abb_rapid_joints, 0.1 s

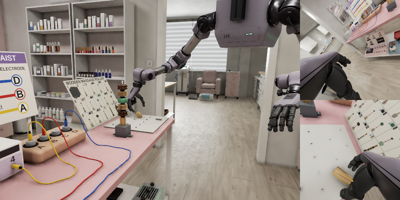R joints -17 48 97 40 -67 33, 323 -530 831, -38 18 -91, 82 -39 -42, 62, tips 15 8 124, 24 85 126, 5 86 125, -11 40 67, -27 37 59. L joints -42 14 132 0 -42 0, 292 316 897, 20 14 -97, -97 19 -17, 96, tips 15 12 123, 26 -105 124, 5 -106 125, -16 -106 122, -40 -102 103. Torso joints 540. Base. Camera 1165 587 1141, -63 -75 -18, -77 64 1
T_ROB_R: MoveAbsJ [-17.3,48.1,96.6,39.8,-66.7,32.7], vmax, fine, tool0;
T_ROB_R: g_MoveTo 62.3;
T_ROB_R: Set_thumb [14.9,8.2,124.5];
T_ROB_R: Set_index [24.0,85.4,125.5];
T_ROB_R: Set_middle [5.0,85.7,125.3];
T_ROB_R: Set_ring [-11.3,39.8,66.5];
T_ROB_R: Set_little [-27.0,37.5,59.2];
T_ROB_L: MoveAbsJ [-42.1,14.1,132.0,0.2,-41.9,0.0], vmax, fine, tool0;
T_ROB_L: g_MoveTo 96.0;
T_ROB_L: Set_thumb [15.0,12.0,123.1];
T_ROB_L: Set_index [25.9,-105.4,124.4];
T_ROB_L: Set_middle [5.0,-106.2,125.3];
T_ROB_L: Set_ring [-16.1,-106.3,121.7];
T_ROB_L: Set_little [-39.7,-102.0,103.2];
Set_torso [539.7];
Set_base [0.0,0.0,0.0];

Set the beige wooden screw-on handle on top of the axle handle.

T_ROB_R: MoveAbsJ [-16.4,46.5,95.1,38.9,-66.6,31.1], vmax, fine, tool0;
T_ROB_R: g_MoveTo 60.6;
T_ROB_R: Set_thumb [14.9,9.2,124.5];
T_ROB_R: Set_index [24.0,84.9,125.5];
T_ROB_R: Set_middle [5.0,83.7,125.3];
T_ROB_R: Set_ring [-11.3,39.8,66.6];
T_ROB_R: Set_little [-27.0,37.5,59.1];
T_ROB_L: MoveAbsJ [-42.1,14.4,132.0,0.1,-41.8,0.2], vmax, fine, tool0;
Set_base [0.2,0.0,0.0];
